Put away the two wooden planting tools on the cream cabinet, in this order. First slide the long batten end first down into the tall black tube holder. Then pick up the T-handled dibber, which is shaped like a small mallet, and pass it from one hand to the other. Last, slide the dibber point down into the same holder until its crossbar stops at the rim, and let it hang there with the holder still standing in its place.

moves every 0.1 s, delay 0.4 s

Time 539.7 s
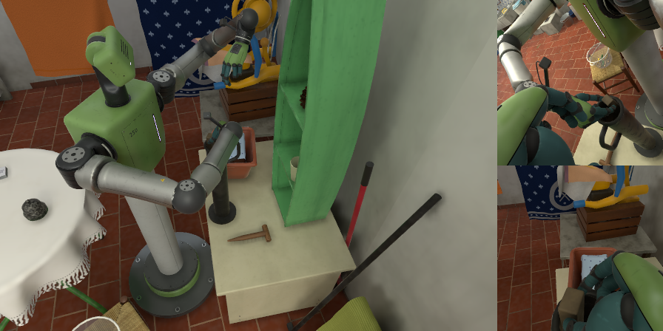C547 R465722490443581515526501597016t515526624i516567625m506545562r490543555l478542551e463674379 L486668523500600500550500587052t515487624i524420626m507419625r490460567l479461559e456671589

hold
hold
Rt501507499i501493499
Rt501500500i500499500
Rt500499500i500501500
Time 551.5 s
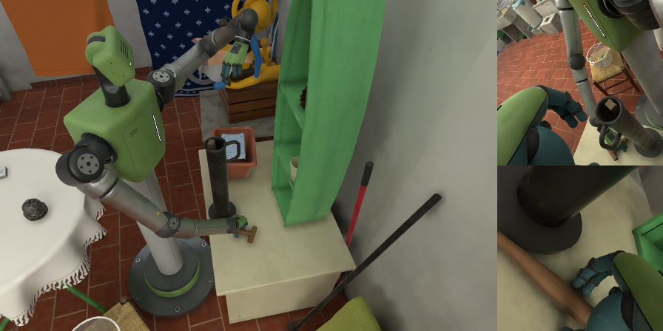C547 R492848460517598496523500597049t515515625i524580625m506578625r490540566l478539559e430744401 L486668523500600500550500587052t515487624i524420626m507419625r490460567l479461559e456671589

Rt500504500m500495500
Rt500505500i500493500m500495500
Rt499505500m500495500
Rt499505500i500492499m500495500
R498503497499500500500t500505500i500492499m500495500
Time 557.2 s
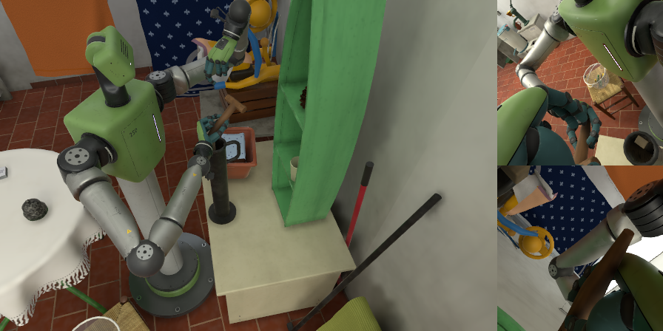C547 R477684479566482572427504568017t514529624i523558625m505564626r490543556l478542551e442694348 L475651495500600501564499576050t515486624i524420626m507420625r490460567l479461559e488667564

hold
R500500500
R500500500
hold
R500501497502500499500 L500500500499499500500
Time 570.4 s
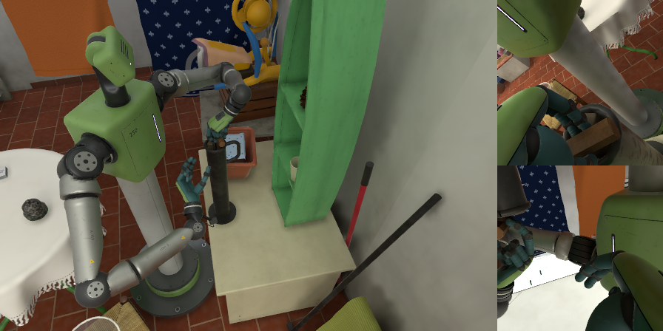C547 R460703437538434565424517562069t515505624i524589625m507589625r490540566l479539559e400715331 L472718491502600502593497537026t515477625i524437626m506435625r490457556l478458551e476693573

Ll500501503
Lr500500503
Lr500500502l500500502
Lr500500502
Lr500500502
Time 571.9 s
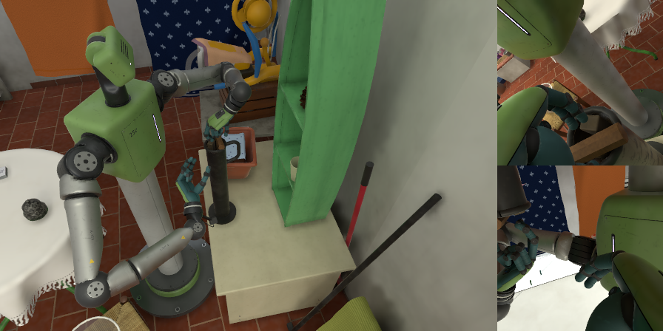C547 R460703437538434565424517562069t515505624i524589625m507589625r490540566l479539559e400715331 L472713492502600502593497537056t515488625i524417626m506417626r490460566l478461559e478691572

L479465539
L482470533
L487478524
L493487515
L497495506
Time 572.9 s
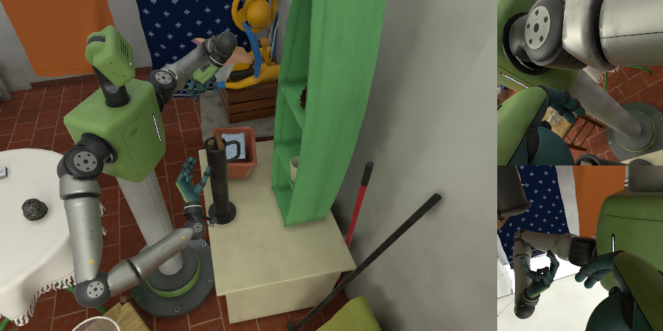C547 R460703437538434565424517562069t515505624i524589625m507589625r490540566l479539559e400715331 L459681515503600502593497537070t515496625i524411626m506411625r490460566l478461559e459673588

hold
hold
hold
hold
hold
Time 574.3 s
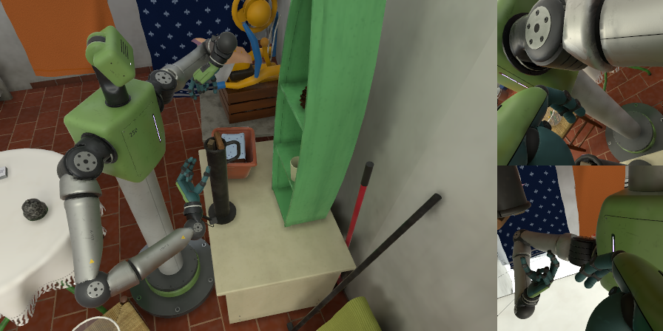C547 R460703437538434565424517562069t515505624i524589625m507589625r490540566l479539559e400715331 L459681515503600502593497537070t515496625i524411626m506411625r490460566l478461559e459673588

done
